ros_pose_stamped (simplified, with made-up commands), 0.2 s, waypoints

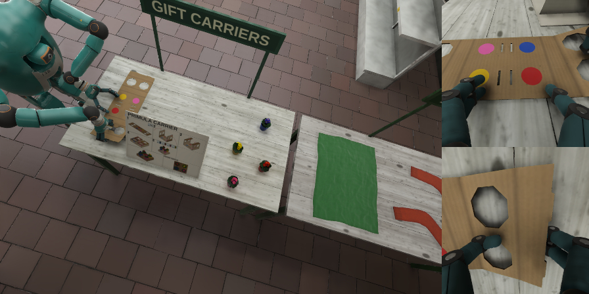R 552 -218 17, 0 0 -100, 3 -100 0, 40, tips 0 -29 129, 12 28 131, -12 28 131. L 472 -29 21, 76 2 -65, -3 -100 -7, 101, tips 0 60 146, 12 -58 147, -12 -59 147. Base. Camera 1196 -585 1240, 0 39 -92, 95 30 12
right_pose: {position: {x: 0.5524, y: -0.2178, z: 0.0173}, orientation: {x: -1.000, y: -0.016, z: -0.002, w: 0.002}}
right_gripper: {position: 0.0399}
right_thumb: {thumb_x: 0.0000, thumb_y: -0.0292, thumb_z: 0.1292}
right_index: {index_x: 0.0115, index_y: 0.0279, index_z: 0.1308}
right_middle: {middle_x: -0.0115, middle_y: 0.0278, middle_z: 0.1312}
left_pose: {position: {x: 0.4721, y: -0.0287, z: 0.0212}, orientation: {x: -0.908, y: 0.028, z: -0.418, w: 0.025}}
left_gripper: {position: 0.1012}
left_thumb: {thumb_x: 0.0000, thumb_y: 0.0599, thumb_z: 0.1455}
left_index: {index_x: 0.0115, index_y: -0.0582, index_z: 0.1466}
left_middle: {middle_x: -0.0115, middle_y: -0.0586, middle_z: 0.1465}
base: {forward: 0.0000, left: 0.0000, turn_left: 0.000}

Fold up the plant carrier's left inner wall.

right_pose: {position: {x: 0.5524, y: -0.2193, z: 0.0114}, orientation: {x: -0.998, y: -0.016, z: -0.001, w: -0.069}}
right_gripper: {position: 0.0398}
right_thumb: {thumb_x: 0.0000, thumb_y: -0.0293, thumb_z: 0.1299}
right_index: {index_x: 0.0115, index_y: 0.0275, index_z: 0.1304}
right_middle: {middle_x: -0.0115, middle_y: 0.0278, middle_z: 0.1302}
left_pose: {position: {x: 0.4716, y: -0.0280, z: 0.0127}, orientation: {x: -0.911, y: 0.031, z: -0.411, w: 0.029}}
left_gripper: {position: 0.1073}
left_thumb: {thumb_x: 0.0000, thumb_y: 0.0648, thumb_z: 0.1453}
left_index: {index_x: 0.0115, index_y: -0.0586, index_z: 0.1465}
left_middle: {middle_x: -0.0115, middle_y: -0.0604, middle_z: 0.1465}
base: {forward: 0.0002, left: -0.0001, turn_left: 0.000}
